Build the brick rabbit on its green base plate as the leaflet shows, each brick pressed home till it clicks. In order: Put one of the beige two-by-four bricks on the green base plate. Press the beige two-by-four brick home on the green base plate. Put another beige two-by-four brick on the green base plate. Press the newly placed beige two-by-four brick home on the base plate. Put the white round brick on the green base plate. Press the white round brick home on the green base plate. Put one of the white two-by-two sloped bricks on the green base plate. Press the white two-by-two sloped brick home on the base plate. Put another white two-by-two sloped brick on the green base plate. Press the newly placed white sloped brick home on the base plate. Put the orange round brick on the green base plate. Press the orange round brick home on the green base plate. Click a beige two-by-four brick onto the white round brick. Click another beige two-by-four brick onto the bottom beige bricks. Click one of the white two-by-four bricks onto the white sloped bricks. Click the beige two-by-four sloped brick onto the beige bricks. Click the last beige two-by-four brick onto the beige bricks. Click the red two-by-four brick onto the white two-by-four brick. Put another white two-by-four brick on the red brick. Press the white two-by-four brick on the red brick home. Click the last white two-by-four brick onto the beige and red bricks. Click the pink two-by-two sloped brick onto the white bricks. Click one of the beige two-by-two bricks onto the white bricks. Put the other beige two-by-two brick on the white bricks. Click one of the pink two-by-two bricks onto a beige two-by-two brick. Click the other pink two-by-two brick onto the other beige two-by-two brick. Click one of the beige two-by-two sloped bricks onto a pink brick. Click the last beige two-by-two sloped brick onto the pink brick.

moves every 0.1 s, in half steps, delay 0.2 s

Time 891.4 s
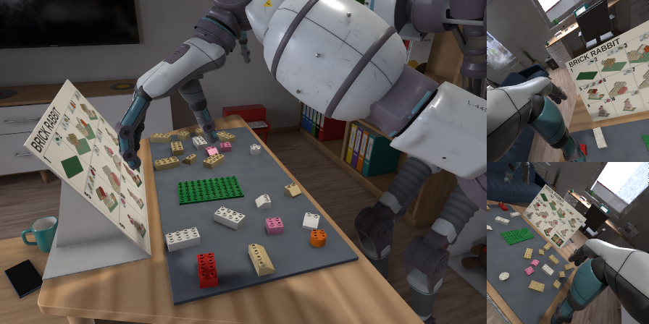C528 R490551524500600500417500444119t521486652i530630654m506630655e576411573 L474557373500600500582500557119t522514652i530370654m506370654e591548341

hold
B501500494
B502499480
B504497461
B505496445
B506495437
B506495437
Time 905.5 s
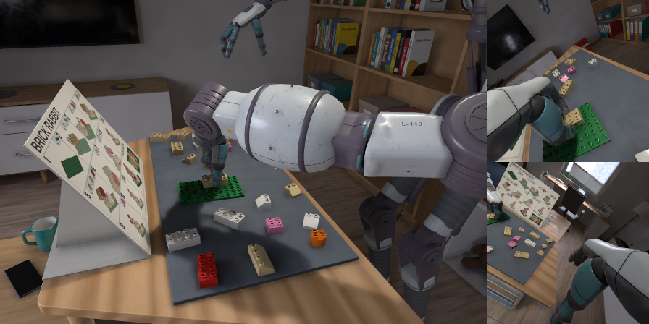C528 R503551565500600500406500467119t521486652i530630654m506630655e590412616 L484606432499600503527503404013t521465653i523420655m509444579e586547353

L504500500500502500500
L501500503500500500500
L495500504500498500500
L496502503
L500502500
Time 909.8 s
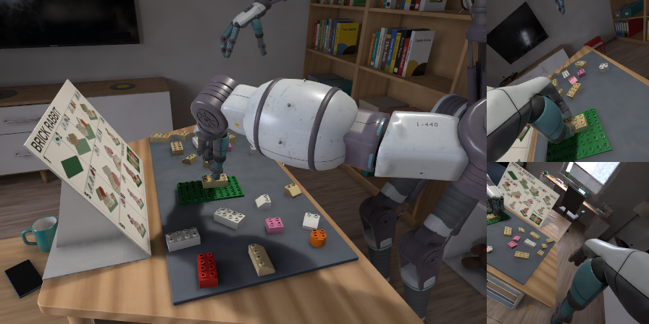C528 R503551566500600500406500467119t521486652i530630654m506630655e590412616 L483601432498600507540507409004t522462653i525429655m509446592e589547349

L497518505487500495500t499496500
L500522504487500495500t499496500
L499522502491500495500t500498499i501503499
L498526499495500497500t501490497i502510497m500500498
Lt502483495i503518494m500501496
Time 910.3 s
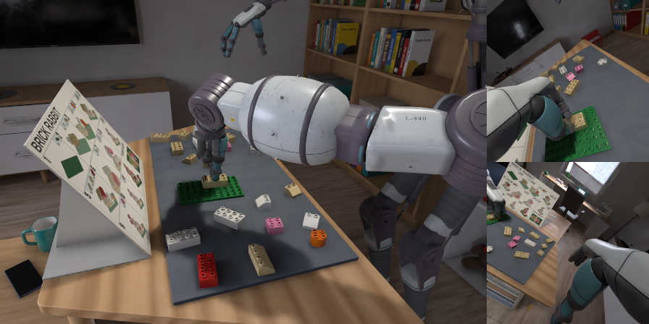C528 R503551566500600500406500467119t521486652i530630654m506630655e590412616 L483604433501600499540499408000t521457653i524430655m509446592e586546351

L501522494504500500500t501483495
L507522492511500504500t501488497i502511496m500500496
L510524490523500508500t501493498i501505498m500500496
L510524490530500512500t500495499i500503499
L506524490526500510500i500504499m500500499e546534491
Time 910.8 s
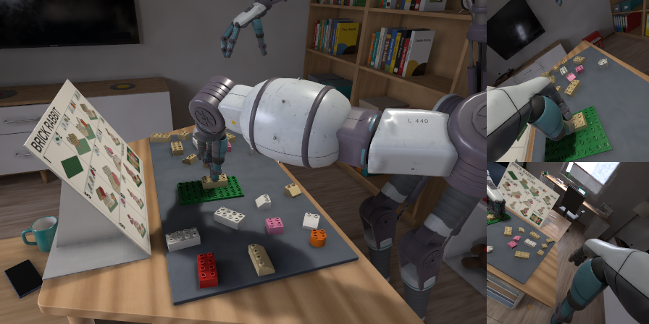C528 R504551566500600500406500467119t521486652i530630654m506630655e590412616 L483604433499600504540504408000t521457653i525433654m509446587e587547351

L498522495t502495499
L493514501502500501500t502497500
L495500504495500497500t502499500i501503498m500500503
L497484505491500495500t501503501i499497500m500500506
L497468505490500494500t501504501i499494500m499500507
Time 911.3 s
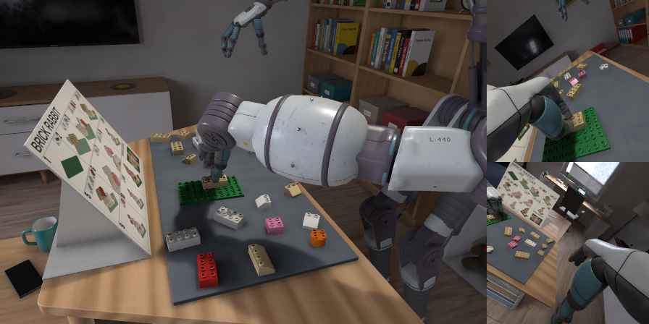C528 R504551566500600500406500467119t521486652i530630654m506630655e590412616 L483604431494599516540517410000t521455652i524430655m509446586e594551349

L498466503490500497500
L502480501
Lt500501500i500499500
hold
hold
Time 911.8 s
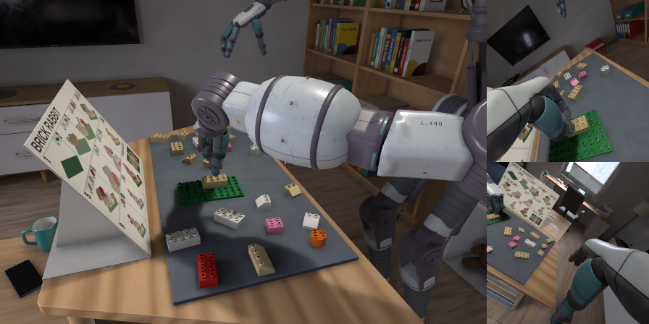C528 R503551566500600500406500467119t521486652i530630654m506630655e590411616 L483599432497600509540509409003t521459653i524425655m508446593e590547348

hold
Ri499500500m500492500
Ri496500500m500468494
Ri493500499m501438471
Ri493500499m502437446
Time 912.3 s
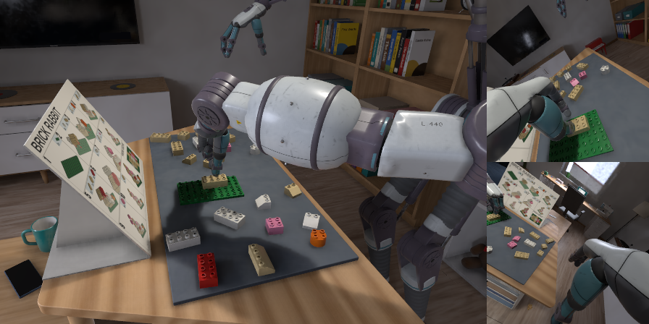C528 R503551566500600500406500467117t521486652i528629654m506617654e590412616 L483599432497600509540509409003t521459653i524425655m508446593e590547348

Rm502462452
hold
Rm501497491
Rm501499494
hold
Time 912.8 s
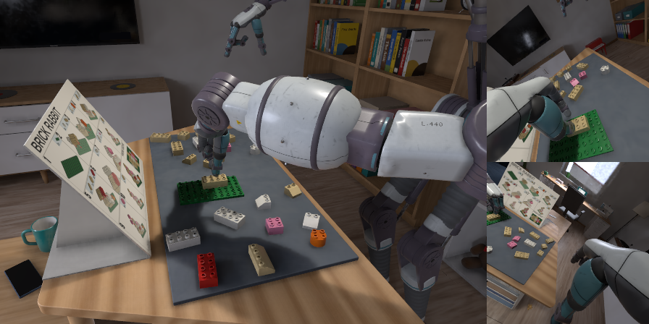C528 R503551565500600500406500467086t521486652i522629653m508555598e590412616 L483599432497600509540509409003t521459653i524425655m508446593e590547348

Rm500500497
R498502499
R496502500499500502500
R490502497501500503500
R486504497501500503500
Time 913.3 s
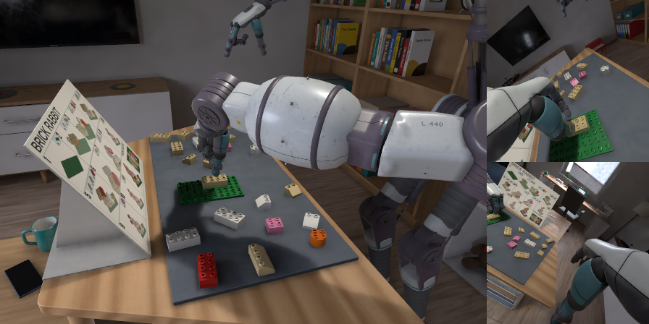C528 R503551565500600500406500467085t521486652i522629653m508554593e590412616 L483599432497600509540509409003t521459653i524425655m508446593e590547348

R482504495500500504500
R480506496502498505500
R476506494501498507500
R471506491501498507500
R466506490501500507500
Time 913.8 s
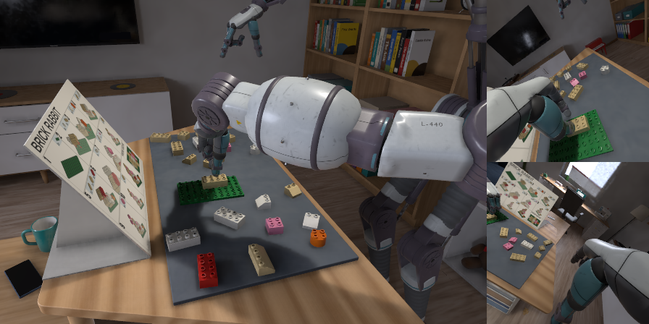C528 R498553564496600500406496466085t521486652i522629653m508554593e589417619 L483599432497600509540509409003t521459653i524425655m508446593e590547348

R463508489501500510500
R461508488501500510500e494558531
R458506486500500512500
R455506486500500512500
R452508483502500513500
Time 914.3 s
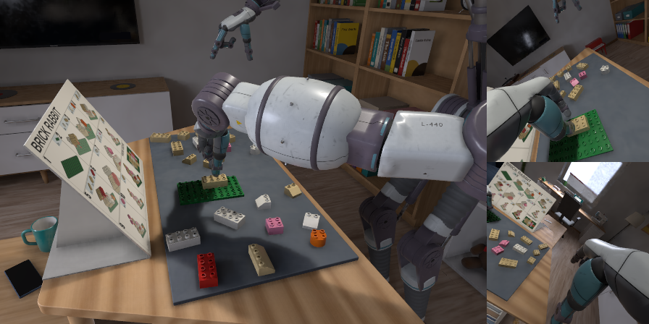C528 R488554561488599501407489465085t521486652i522629653m508554593e586429625 L483599432497600509540509409003t521459653i524425655m508446593e590547348

R449506481502500513500e485570524
R447504480502502513500e486578524
R447504480501502514500e484582521
R445502479501504514500e482584520
R444502481499504513500e483588518
